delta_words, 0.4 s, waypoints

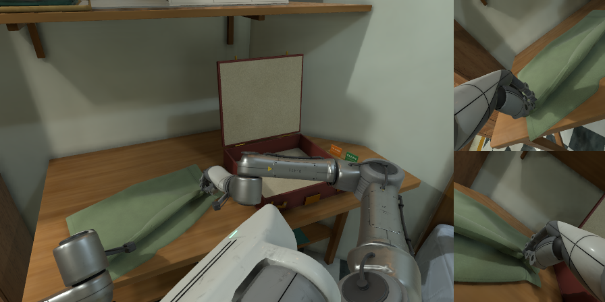R -59 620 766, -28 87 41, -48 -49 73, 0, tips 20 57 129, 26 62 136, 6 59 134, -11 55 132. L -320 619 467, -8 99 13, 54 15 -82, 0, tips 19 -53 131, 28 -61 136, 6 -59 134, -11 -55 131. Base. Camera 659, 1 52 86, 100 -1 0

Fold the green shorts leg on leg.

R right 4 down 6 near 5 tipaway 0t502524485i495476489m500491495r500500500 L right 5 down 10 near 7 tipnear 1 tipright 1t503471482i493522490m500509496r500500500 B500500500
